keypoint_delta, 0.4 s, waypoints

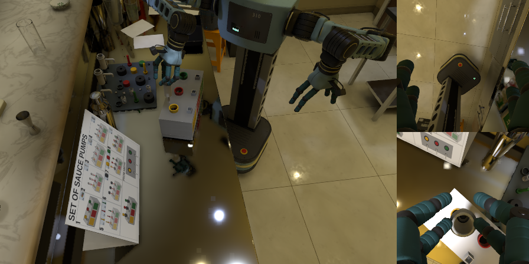R -135 696 778, -38 89 -24, -55 -1 83, 24, tips 19 -20 131, 19 20 131, -19 21 131, -19 -21 131. L 382 663 633, 0 100 0, -96 0 -27, 112, tips 19 66 131, 19 -66 131, -19 -66 131, -19 66 131. Base. Camera 1000, 0 80 60, 100 0 0

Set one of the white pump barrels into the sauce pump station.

R517514494505501496499501503t500500500i500500500m500494498r500506498 L500500500 B500500500
